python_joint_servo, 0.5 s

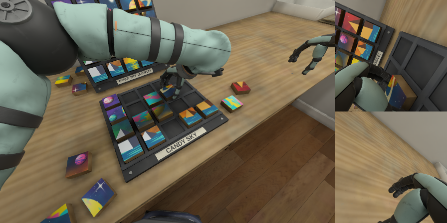R joints 85 81 -44 77 104 -85 42, 676 -416 84, 0 0 -100, 100 0 0, 61, tips 12 2 105, 18 76 105, 4 76 105. L joints 132 27 -100 79 132 -127 146, 584 31 30, -19 28 -94, -83 -56 0, 50, tips 13 -6 105, 17 -68 105, 3 -70 105. Torso joints 98. Base. Head 4 32. Camera 258 4 332, 61 7 -79, 7 -100 -3
right.servo_j([1.491, 1.413, -0.761, 1.351, 1.814, -1.490, 0.738])
right.gripper.move(0.061)
right.move_thumb(0.012, 0.002, 0.105)
right.move_index(0.018, 0.076, 0.105)
right.move_middle(0.004, 0.076, 0.105)
left.servo_j([2.298, 0.473, -1.740, 1.378, 2.296, -2.210, 2.540])
left.gripper.move(0.050)
left.move_thumb(0.013, -0.006, 0.105)
left.move_index(0.017, -0.068, 0.105)
left.move_middle(0.003, -0.070, 0.105)
torso.move(0.098)
base.move(0.000, 0.000, 0.000)
head.move(0.076, 0.566)

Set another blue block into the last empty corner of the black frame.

right.servo_j([1.495, 1.417, -0.760, 1.355, 1.817, -1.494, 0.741])
right.gripper.move(0.062)
right.move_thumb(0.013, 0.002, 0.105)
right.move_middle(0.004, 0.077, 0.105)
left.servo_j([2.349, 0.504, -1.722, 1.380, 2.366, -2.265, 2.537])
left.gripper.move(0.052)
left.move_thumb(0.013, -0.007, 0.105)
left.move_index(0.018, -0.071, 0.106)
torso.move(0.097)
head.move(0.074, 0.564)
